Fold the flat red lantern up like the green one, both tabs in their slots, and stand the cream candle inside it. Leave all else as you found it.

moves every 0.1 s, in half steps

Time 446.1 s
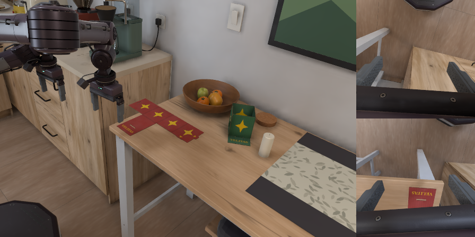C533 R449642468500600500418500557110e440547400 L383654518500600500418500557110e300632502

R498498498 L498498498
R498492498 L498494498
R498480498e500480502 L498480500e504482501
R496464499e501462504 L498464500e502464500
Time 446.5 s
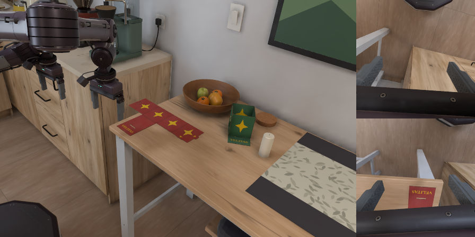C533 R449639468500600500418500557110e440546400 L383650518500600500418500557110e300631503

R496450499e500454502 L496452499e504456499
R495448497e500458500 L496450499e506458501
R498454498e500458500 L498454498e506458501
R498458500e501456504 L498458500e504458501
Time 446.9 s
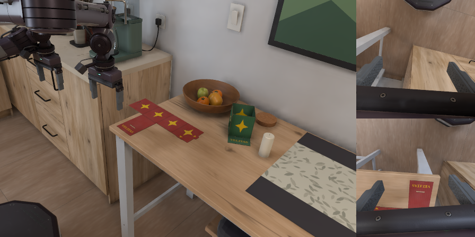C533 R449630468500600500418500557110e440537400 L383641518500600500418500557110e301621503

R498460498e501456504 L498462500e502460502
R498468498e501458506 L496470501e500462500
R496482499e504468507 L496484499e498472498
Re501482506
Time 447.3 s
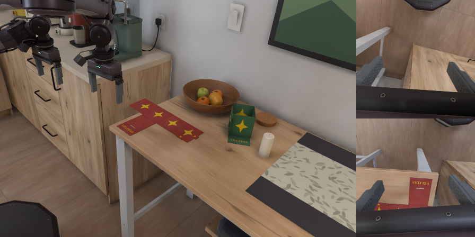C533 R449624468500600500418500557110e440528400 L383635518500600500418500557110e300613502

R498498498
hold
hold
hold
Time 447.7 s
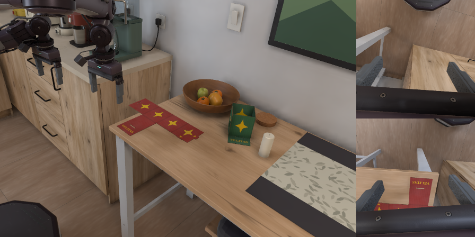C533 R449624469500600500418500557110e440528401 L383635518500600500418500557110e300614502

B501496500
B504488500
B508478500
B511469500
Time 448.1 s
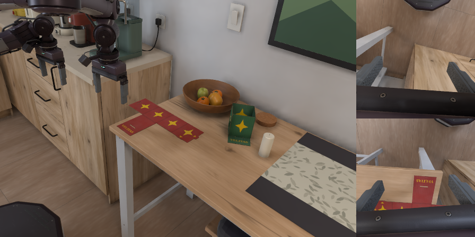C533 R455623467500600500418500557110e445528399 L389635516500600500418500557110e305613501

B514461500
B516455500
B517451500
B518450499
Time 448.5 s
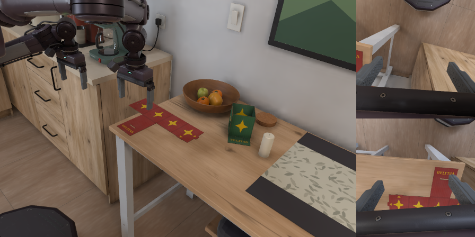C533 R478624461500600500418500557110e465528394 L411635510500600500418500557110e325613496

B518450499
B517452500
B515456500
B513462500
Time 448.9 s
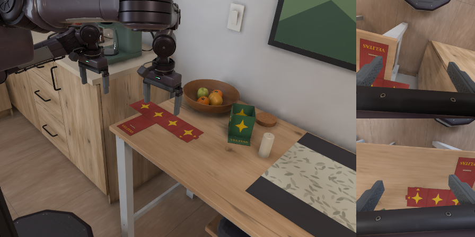C533 R499624455500600500418500557110e487528388 L433635504499600500418500557110e347614490

B511469500
B508478500
B504487500
hold
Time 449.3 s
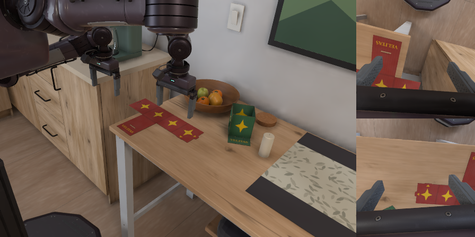C533 R508624452500600500418500557110e498528385 L441635502499600500418500557110e357614487

hold
hold
hold
hold
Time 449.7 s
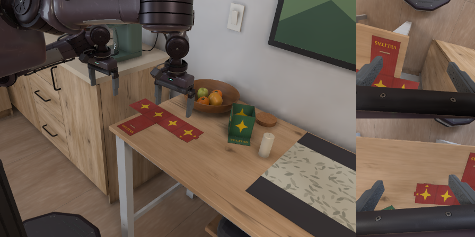C533 R506623453500600500418500557110e498528385 L440635502500600500418500557110e357614487

hold
hold
hold
hold
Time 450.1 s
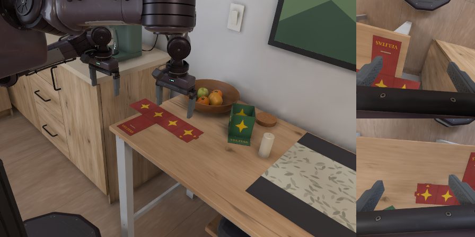C533 R507624452500600500418500557110e498528385 L441635502500600500418500557110e358614487

hold
R498504482e494514483 L499498504509500494500
R497512466e488522470 L502498508518502490500
R493516458e485496475 L500498510524502487491
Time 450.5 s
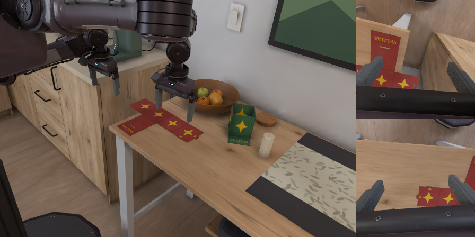C533 R507625449500600500418500557110e496531381 L441635503503600507418499557110e355614490

R492520451500502500500e481446488 L501496514529504484500
R490522443e478428494 L502494520531506483500
R485526446500504500500e481446496 L501494524533508483500
R470530482500506500500 L505490532543514481500
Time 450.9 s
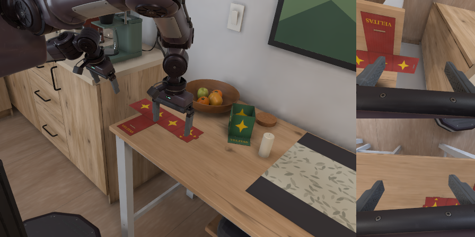C533 R505631437500600500419500559110e492518379 L442634508518592534421493561101e348611505

R455532520 L504490538549518482470
R459524537500502498500 L501492536534520489500
R473510538500504498500 L500494529519520494500
R479502535500504500500 L500494520514518497500
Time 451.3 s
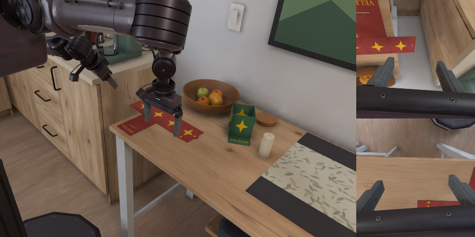C533 R498636444500600500421500561110e495533378 L443633515531580551429484568071e345601525

R480500533500504500500e500622502 L500492520512518498500
R478500533e503596516 L500494520510520498485
R479500537e510558529 L500496518503520495500
R479502539500502500500e514534540 L501496516494520491500
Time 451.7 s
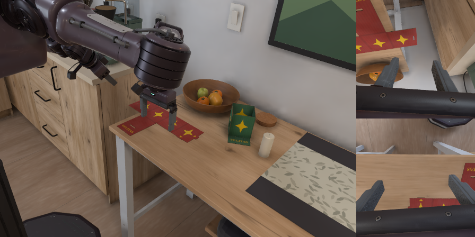C533 R493637453500600500422500563110e496552381 L444631519542576550440482578056e340598530

R479502537e517518541 L502498512490520490500
R479500535500502500500e518506539 L502496510490520490500
R481500535e518504545 L502496510490522490489
R478500543500504500500e519506553 L504494511487526486500
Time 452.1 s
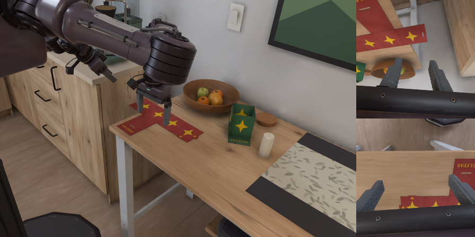C533 R489637462500600500423500564110e500555390 L445631522555576535454493588045e329604521

R473502555e522506567 L504494511482528483500e472542412
R468504564500504498500e520506576 L501496514480530482490e492534422
R462504575500506498500e517506590 L502496518475536477500e505520454
R457506587500506500500e512506606 L502494518468542472500
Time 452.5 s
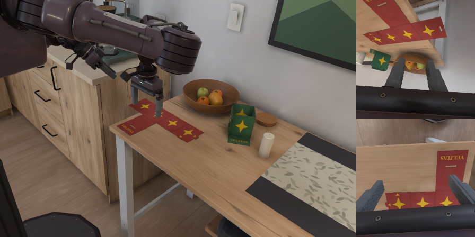C533 R483638474500600500425500567110e504556407 L446630525570571510474511596035e325611505

R454512591502504500500e504500609 L501490516463542469500
R453522589502504500500e498490609 L499486516461540467500
R461542576500504500500e492492598 L499484516461538469500
R470562561500504500500e483512583 L499480516461534471500
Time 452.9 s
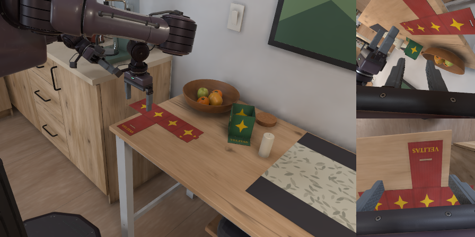C533 R473646496500600499428501569110e504555431 L446628529582546465514544589035e328609512

R480566541e481526557 L499482515465528477500e532474557
R486560523e485528534 L499486515470520484500e525468560
R490546512 L497490513476514493500e522466555
R493532506 L496492509484512499500e520468547
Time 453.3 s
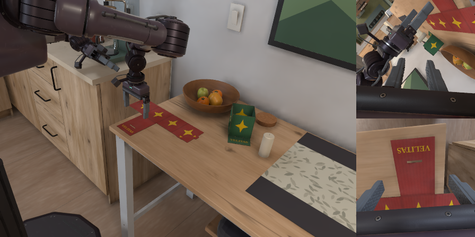C533 R470658501500600499428500570110e500560440 L446625533579527445531559574035e333603523

R496516503 L497494505492508502500e517480531
hold
R498498498
hold
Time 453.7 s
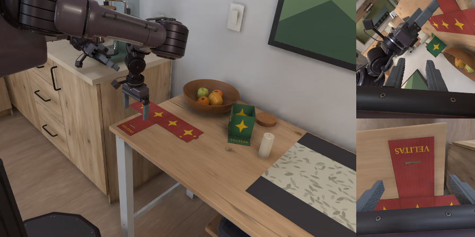C533 R470660502500600500428500570110e499562441 L446625533577527442532561572035e334600527

hold
hold
L499500496
hold
R497498496
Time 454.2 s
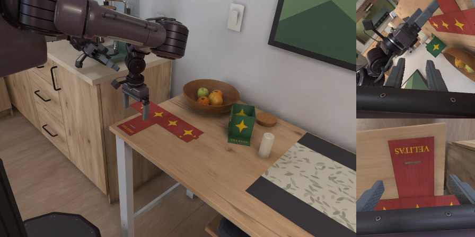C533 R470660502500600500428500570110e499562441 L446625533577527442532561572035e334601527

hold
hold
R500498498
R500504498
R502518498
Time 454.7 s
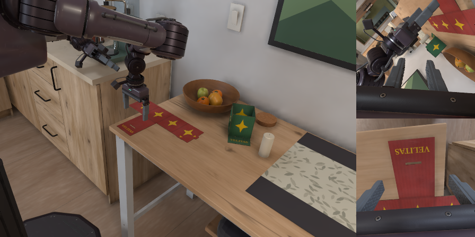C533 R470661501500600500428500570110e499562440 L446625533577527442532561572035e334601527

R502532498
R501544496
R500548498502500500500
R500540498
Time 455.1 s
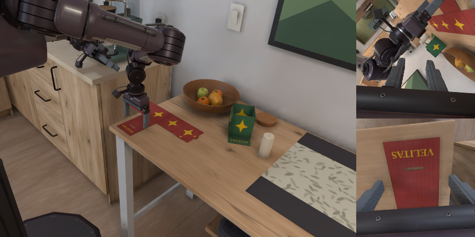C533 R470671501500600500428500570110e498566441 L446625533577527443532561572035e334601527

R500526498
R498516498
R498506498
hold
R500500498500500500460
R500500498500500500460
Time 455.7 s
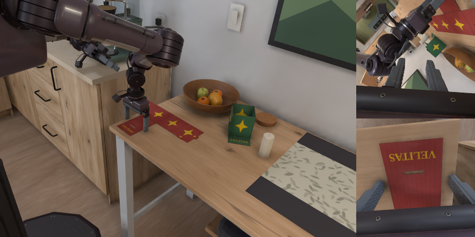C533 R470674501500600500428500570110e497568442 L446625533577527443532561572035e334601527

R500500498500500500460
hold
R500500498500500500460
R500500498502500500490
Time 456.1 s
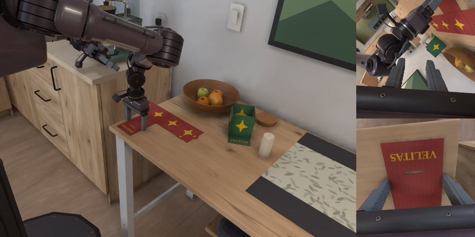C533 R470674501500600500428500570089e497568442 L446625533577527443532561572035e334601527

R500500498502502500490
R500500498500500500490
R498500498500500500500
hold
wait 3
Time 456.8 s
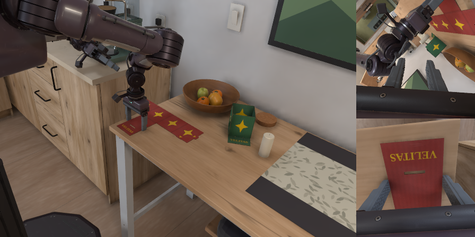C533 R470674501500600500429500570088e497568442 L446625533577527442532561572035e334601527

R504494497504494497500
R509486496509488494500
R513482495516486487500e516480476
R514480491521484481500
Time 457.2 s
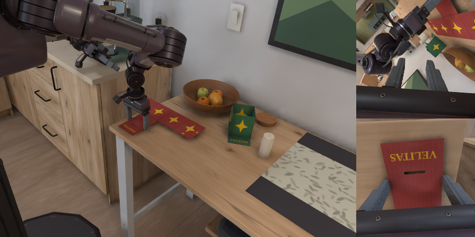C533 R472672501505600507424500565088e499566438 L446625533577527442532561572035e334601527

R512480489523482481500
R512480489525484483500
R510482490527486482500
R510482488527484482500
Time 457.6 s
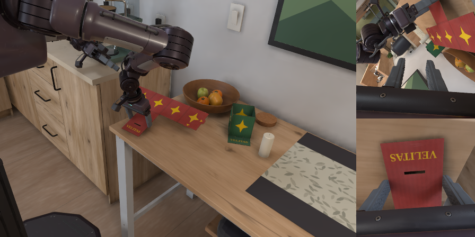C533 R475668499517595527416500555088e503563426 L446625533577527442532561572035e334601527

R509482486527484484500
R507482484529486484500e506482442
R505482483529488484500e502486449
R505482485530490486500e497498446
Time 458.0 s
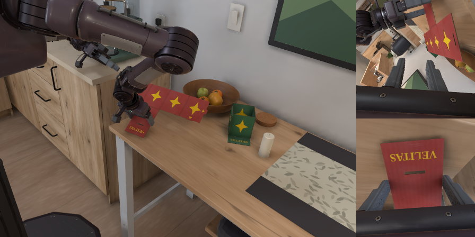C533 R477664496524586545411500546088e504559413 L446625533577527442532561572035e334600527

R501484484532492485500e492512453
R498484482534494485500e488524464
R497486484528496486500e487530476
R495490487522498489500e487532484
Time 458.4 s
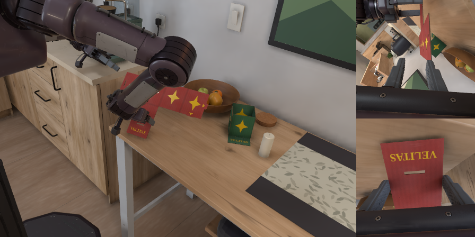C533 R477660492529569566409500541088e502563404 L446625533577527443532561572035e335600527

R494492493517500492500e488528492
R495494495513500493500e491522496
R495496497
hold
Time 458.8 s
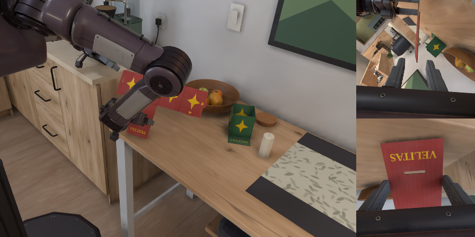C533 R477659490532561572409500541088e500568402 L446625533577527442532561572035e335600527

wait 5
R498498500
hold
hold
hold
L508502490498498500500e503498505
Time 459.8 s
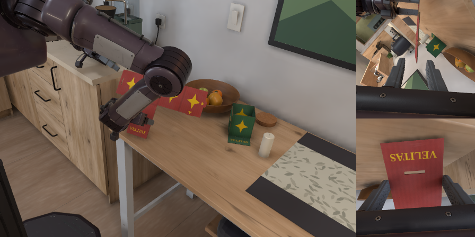C533 R477659490532561572409500541088e500568402 L446625533577527443532561572035e335600527

L521506481498498502495e506496509
L533510473
R498498498 L541510469500500500489
L537510470
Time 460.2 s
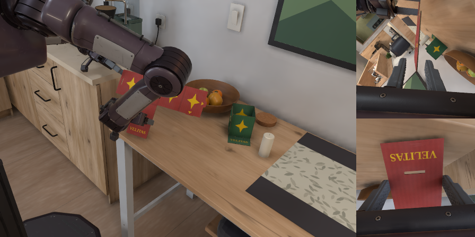C533 R477659490532561572409500541088e500568402 L454628527577527443531562572024e338601527

L528508478500500500491
L515506485
L506502491
hold
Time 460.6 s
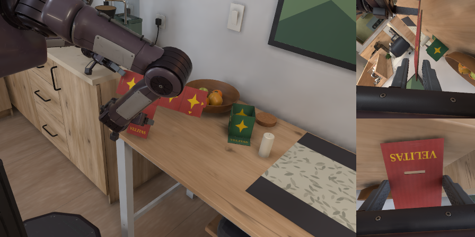C533 R477659490532561572409500541088e500568402 L458629524577527443531562572022e341601525

L498500498
L498500498500498500478
hold
L498498498500500500500
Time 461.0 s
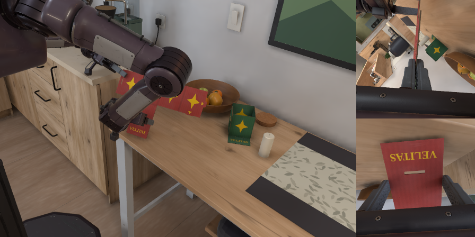C533 R477659490532561572409500540088e500568402 L458629524578528443530562572001e341602525

hold
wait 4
L496496501
L494496501
hold
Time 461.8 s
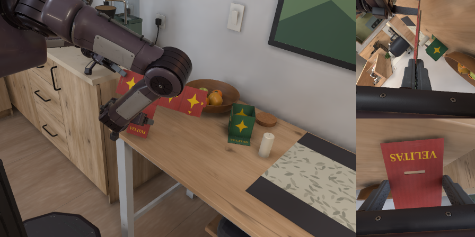C533 R477659491532561572408500540088e500568402 L458629524578528443530562572001e341602525

hold
hold
R500500498500502500513
hold
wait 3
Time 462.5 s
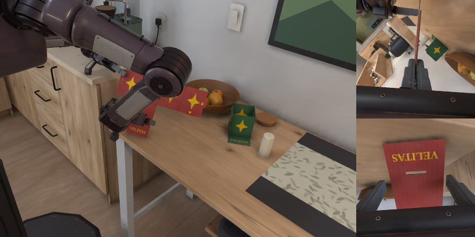C533 R477659490532561572409500541101e500568402 L458629524577528443531562572001e341602525

L498498498
R492490489500500498508 L500502502505500497500
R485476475500498498500e496492470 L502506510513500493500
R487466466489488488500e497476456 L503514516520500490500
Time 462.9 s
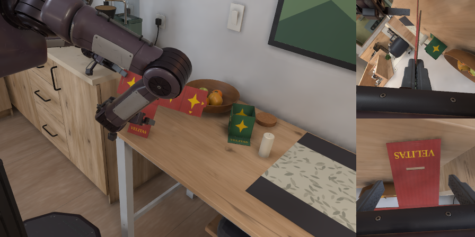C533 R475656487532562572408502539109e499567399 L459630526578529445533556576001e341601526

R497462466475470470500 L506522519530500486500
R510466478466456462500 L506532519534500485500
R521474494459452461500 L503538516536500484500
R527478503460450463495 L502546510536500484500
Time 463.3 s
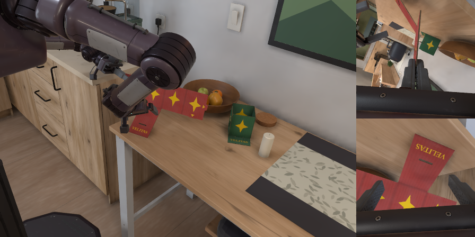C533 R479650483528571564406535502109e500556390 L460638530582532452538531587001e340601526

R525482503460448465500 L498550502536500484500
R523484501461446467487 L495546495534500485500
R523484501461444469500 L492538491528500488500
R522486499461442471479 L492530491521500492500
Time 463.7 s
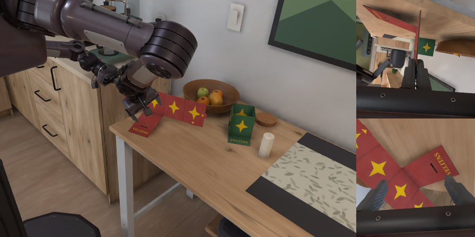C533 R485646484523582552427550453090e499549387 L460647529585534460541506591001e337603523

R520488500462442475500 L494522493513500495500
R521488502465440477493 L495514495509500496500
R521488502467438478500e514490538
R518490500467436480492e517488541
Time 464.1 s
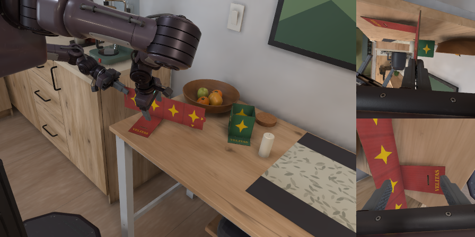C533 R490643485517590539469543415075e502547392 L460650528586534462541500591001e335604522

R518488500468436482500
R519490502470434486493
R519490504473432487500
R521490502473432489493
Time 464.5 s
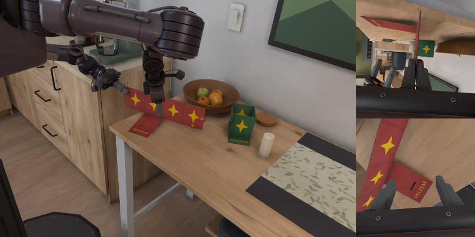C533 R495641485511596525521523405060e504545400 L460650528586534462541500591001e335604522

R521490504476432491500 L498498498
R519492504478430492493e508486547
R519492504478430494500
R521492504481430496493
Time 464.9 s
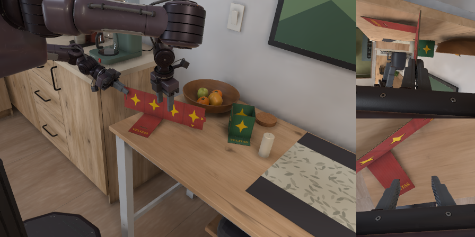C533 R499640486506599514563507423052e506543409 L460650528586534462541500591001e335604522

R522494506481428498500
R524494505484428499492
R524496507486426501500
R524496507490426502496e500488539
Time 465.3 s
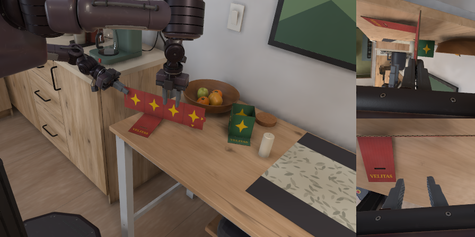C533 R506639488501600503597500475033e506541417 L460650528586534462541500591001e335604522

R524496509494426501500e499484535
R527496511496426499500
R527496513498426498500
R527498513500426500500
